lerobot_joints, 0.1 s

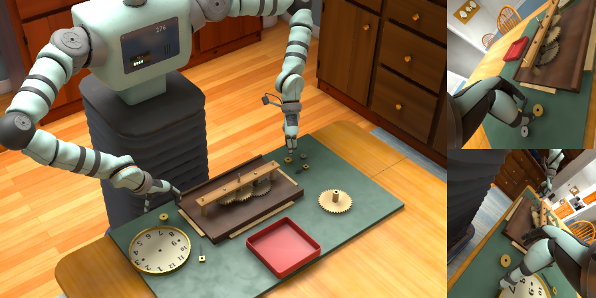R joints 67 66 -101 116 82 -21 -12, 349 -156 74, 0 0 -100, 18 98 0, 80, tips 13 -9 104, 17 88 105, 4 80 106. L joints 30 82 -64 120 41 -32 52, 376 294 75, 0 0 -100, -86 50 0, 19, tips 13 -18 104, 13 -61 105, 6 -36 62. Torso joints 286. Base. Camera 1453 -682 1264, -64 43 -63, 58 81 -3
{"right_j1.pos": 67.4, "right_j2.pos": 66.1, "right_j3.pos": -101.1, "right_j4.pos": 115.8, "right_j5.pos": 81.8, "right_j6.pos": -21.0, "right_j7.pos": -12.1, "right_grip.pos": 99, "right_thumb_x.pos": 13.1, "right_thumb_y.pos": -8.6, "right_thumb_z.pos": 103.9, "right_index_x.pos": 16.9, "right_index_y.pos": 88.0, "right_index_z.pos": 104.5, "right_middle_x.pos": 3.7, "right_middle_y.pos": 80.0, "right_middle_z.pos": 106.1, "left_j1.pos": 30.0, "left_j2.pos": 81.7, "left_j3.pos": -64.4, "left_j4.pos": 119.6, "left_j5.pos": 40.9, "left_j6.pos": -31.8, "left_j7.pos": 51.5, "left_grip.pos": 23, "left_thumb_x.pos": 12.5, "left_thumb_y.pos": -17.7, "left_thumb_z.pos": 104.2, "left_index_x.pos": 12.8, "left_index_y.pos": -61.3, "left_index_z.pos": 105.1, "left_middle_x.pos": 5.7, "left_middle_y.pos": -36.4, "left_middle_z.pos": 61.7, "t1.pos": 285.9, "forward.pos": 0.0, "left.pos": 0.0, "turn_left.pos": 0.0}

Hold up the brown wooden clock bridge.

{"right_j1.pos": 67.5, "right_j2.pos": 66.1, "right_j3.pos": -101.1, "right_j4.pos": 115.8, "right_j5.pos": 81.9, "right_j6.pos": -20.9, "right_j7.pos": -12.2, "right_grip.pos": 100, "right_thumb_x.pos": 13.2, "right_thumb_y.pos": -10.2, "right_thumb_z.pos": 103.6, "right_index_x.pos": 17.3, "right_index_y.pos": 88.9, "right_index_z.pos": 104.7, "right_middle_x.pos": 3.5, "right_middle_y.pos": 89.2, "right_middle_z.pos": 105.1, "left_j1.pos": 30.0, "left_j2.pos": 81.7, "left_j3.pos": -64.4, "left_j4.pos": 119.6, "left_j5.pos": 40.9, "left_j6.pos": -31.8, "left_j7.pos": 51.5, "left_grip.pos": 23, "left_thumb_x.pos": 12.7, "left_thumb_y.pos": -17.8, "left_thumb_z.pos": 104.2, "left_index_x.pos": 12.8, "left_index_y.pos": -61.1, "left_index_z.pos": 105.1, "left_middle_x.pos": 5.7, "left_middle_y.pos": -36.2, "left_middle_z.pos": 61.2, "t1.pos": 286.0, "forward.pos": 0.1, "left.pos": 0.0, "turn_left.pos": 0.0}
